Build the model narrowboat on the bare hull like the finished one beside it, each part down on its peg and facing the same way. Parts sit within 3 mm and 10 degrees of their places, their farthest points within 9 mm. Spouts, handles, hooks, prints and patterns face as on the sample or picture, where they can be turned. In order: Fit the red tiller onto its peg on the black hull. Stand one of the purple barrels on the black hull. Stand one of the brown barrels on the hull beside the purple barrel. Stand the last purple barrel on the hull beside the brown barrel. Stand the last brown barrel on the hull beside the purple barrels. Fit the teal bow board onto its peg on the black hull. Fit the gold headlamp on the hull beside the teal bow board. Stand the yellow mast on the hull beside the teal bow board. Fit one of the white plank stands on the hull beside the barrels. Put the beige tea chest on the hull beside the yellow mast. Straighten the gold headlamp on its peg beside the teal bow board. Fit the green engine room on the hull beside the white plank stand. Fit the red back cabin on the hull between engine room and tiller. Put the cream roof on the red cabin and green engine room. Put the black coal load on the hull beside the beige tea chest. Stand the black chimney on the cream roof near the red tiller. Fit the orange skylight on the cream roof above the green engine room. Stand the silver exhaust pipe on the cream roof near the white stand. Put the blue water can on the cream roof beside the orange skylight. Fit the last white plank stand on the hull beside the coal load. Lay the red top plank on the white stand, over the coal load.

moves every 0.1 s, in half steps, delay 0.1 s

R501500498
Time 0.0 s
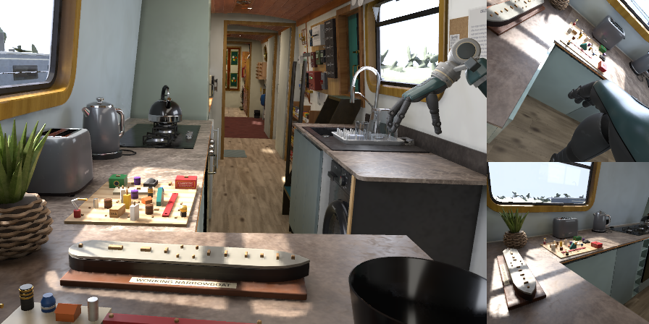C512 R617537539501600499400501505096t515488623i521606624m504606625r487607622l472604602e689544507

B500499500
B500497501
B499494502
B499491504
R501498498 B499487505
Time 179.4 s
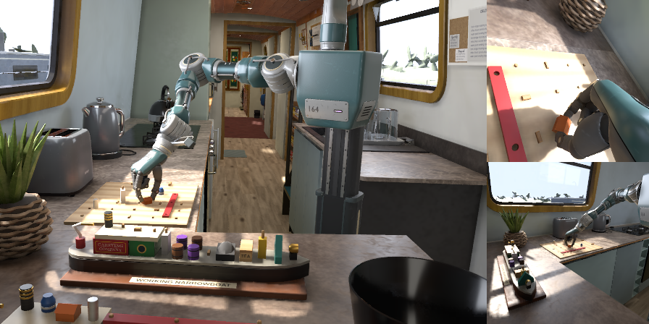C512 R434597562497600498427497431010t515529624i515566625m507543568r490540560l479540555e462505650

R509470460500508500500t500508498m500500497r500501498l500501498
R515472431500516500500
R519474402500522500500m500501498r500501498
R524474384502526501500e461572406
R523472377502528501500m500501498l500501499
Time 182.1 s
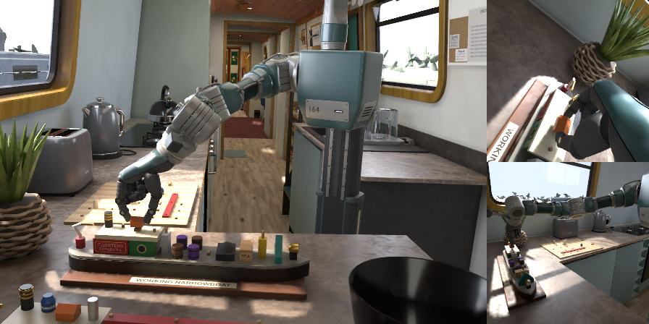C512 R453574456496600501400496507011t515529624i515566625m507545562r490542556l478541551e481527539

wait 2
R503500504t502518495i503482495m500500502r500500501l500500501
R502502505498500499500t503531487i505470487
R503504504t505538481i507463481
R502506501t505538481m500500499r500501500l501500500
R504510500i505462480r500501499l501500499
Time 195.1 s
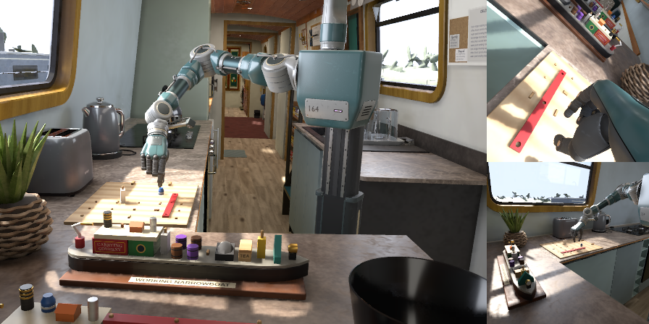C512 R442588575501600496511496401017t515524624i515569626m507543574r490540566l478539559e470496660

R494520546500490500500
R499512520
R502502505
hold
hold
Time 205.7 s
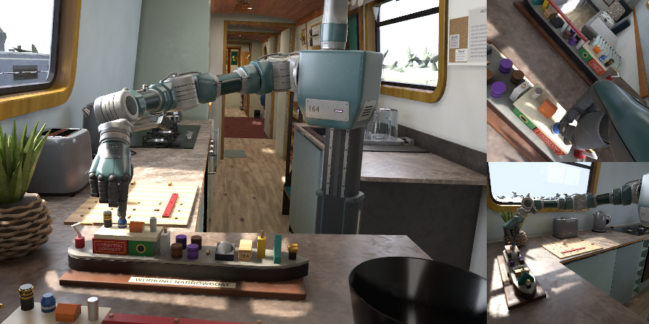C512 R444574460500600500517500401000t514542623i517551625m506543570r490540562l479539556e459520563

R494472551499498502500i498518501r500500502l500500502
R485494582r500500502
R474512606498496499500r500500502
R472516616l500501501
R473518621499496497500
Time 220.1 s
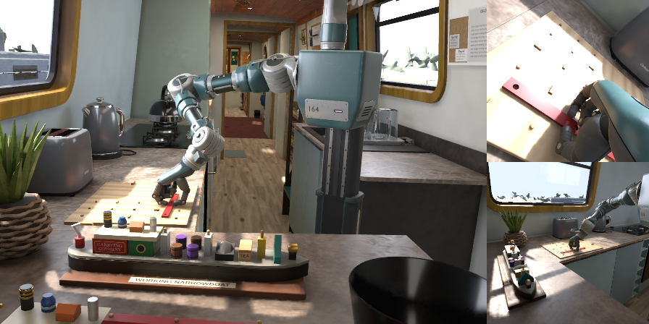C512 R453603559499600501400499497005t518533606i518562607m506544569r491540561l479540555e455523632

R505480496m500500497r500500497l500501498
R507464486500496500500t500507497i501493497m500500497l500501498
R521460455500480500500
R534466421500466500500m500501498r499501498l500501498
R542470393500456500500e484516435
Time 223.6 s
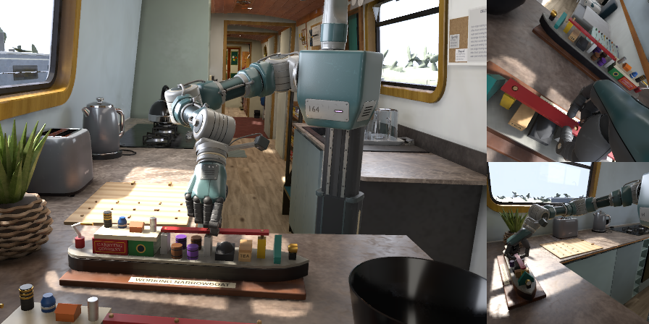C512 R492582454502600499495499400005t518533606i518562607m506545563r490543556l478542551e464527558

hold
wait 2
R502504501t501513494i502488494m500500501r500500501l500500501
R502506501t502520489i504482489
R502510501t503522487i505480487
R502514501i505479487m500500499
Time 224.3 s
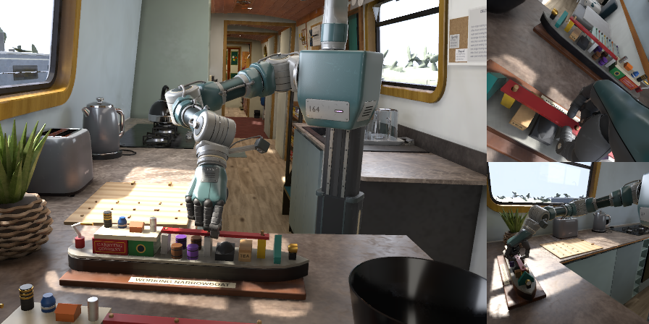C512 R492583454501600499495499400005t518533606i518562607m506545564r490543557l478542551e464528558

Rt503523487r500500499
R500514500l500500499
hold
hold
R500506500t501512494i502489494
R499502502t500500501i500499500l500500501
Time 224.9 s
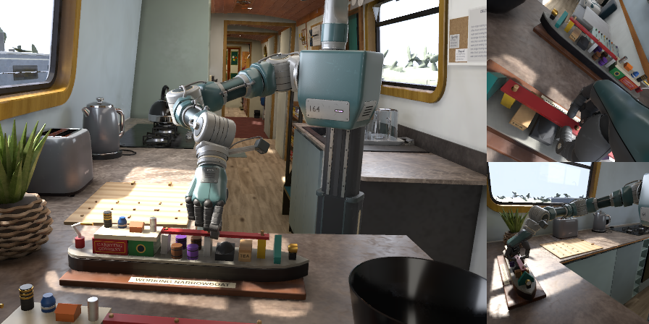C512 R492583454501600499495499400005t518533606i518562607m506545563r490542556l478542551e464528557

R499500502t500499500i500501500
R501500503t500498500i500502500
Rt500497500i500503500
R506494501t500497500i500503500
R506478501t499496500i499504500m500499502r500499502l501500501e496484498
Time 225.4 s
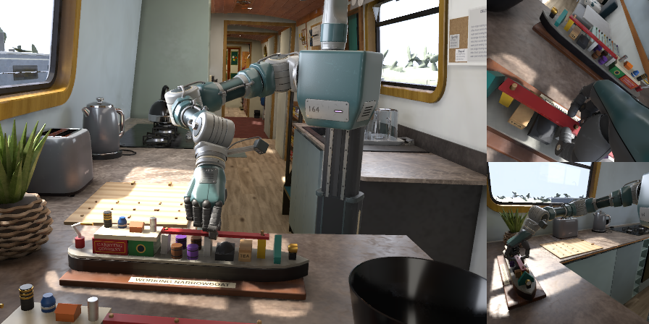C512 R491583454501600499495499400009t518530606i518563607m506545563r490542556l477542551e464528558

R504456500m500499506r500497503l501498503
R502436501r500498506l501497504
R504426502m500500506r500499504l501499505
R504428502m500500505
R504440500m500500504r500500502l500501503
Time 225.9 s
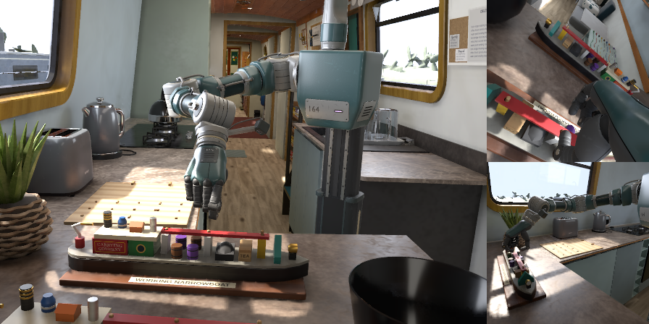C512 R491571455501600499494499400014t517526606i517567607m506543569r490540561l478539556e462522558

R504466500m500500503r500500502l500500502
R504488500r500500502
Rr500500502
Rr500500502
Rl500499501
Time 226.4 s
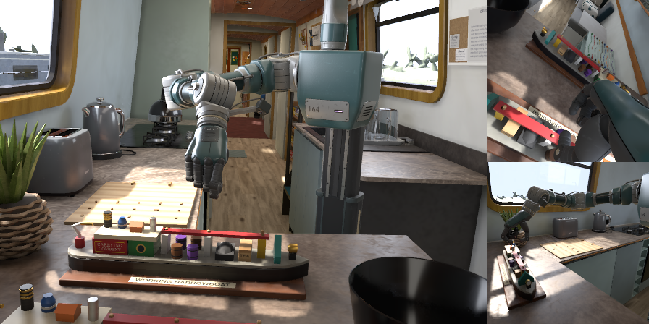C512 R491563454501600499495499400014t517526606i517567607m506543574r490540565l478540559e462518557

hold
hold
hold
hold
hold
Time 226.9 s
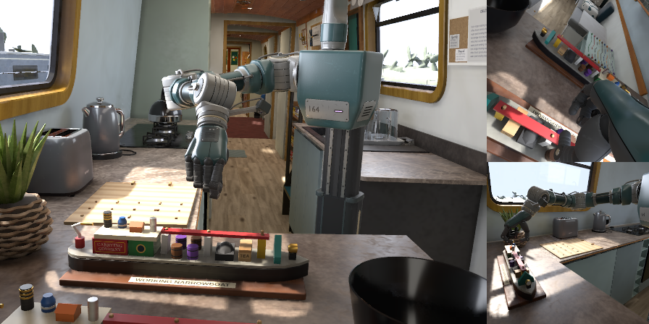C512 R491563454501600499495499400014t517526606i517567607m506543574r490540566l478539560e462518557

done
